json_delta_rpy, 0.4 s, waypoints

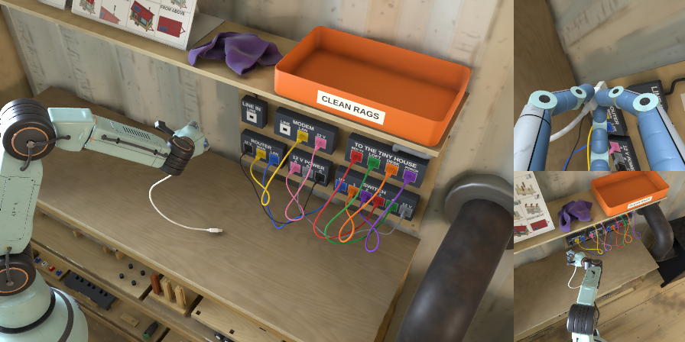R 560 -138 312, 80 38 -46, 57 -71 41, 6, tips 0 -15 146, 4 1 141, -12 7 146. Base. Camera -338 -902 1298, 61 38 -70, 52 -85 0

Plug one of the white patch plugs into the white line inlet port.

{"arm": {"position": {"x": 81.8, "y": -60.5, "z": -17.5}, "rotation": {"roll": -5.8, "pitch": 4.6, "yaw": -20.9}, "grip": 0.00, "thumb": {"thumb_x": 0.0, "thumb_y": 12.9, "thumb_z": -6.9}, "index": {"index_x": -3.9, "index_y": -2.2, "index_z": -2.3}, "middle": {"middle_x": 9.0, "middle_y": -14.0, "middle_z": -7.0}}, "base": {"forward": 0.0, "left": -0.1, "turn_left": 0.0}}
